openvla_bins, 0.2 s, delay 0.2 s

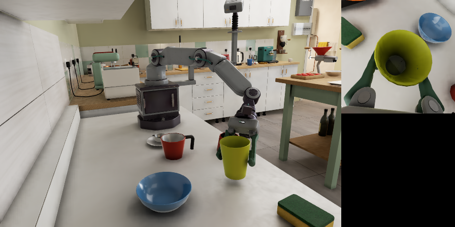R 187 126 644, -36 84 -41, -83 -9 55, 77. Camera 391, -5 -96 -28

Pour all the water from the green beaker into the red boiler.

145 114 152 138 151 118 170
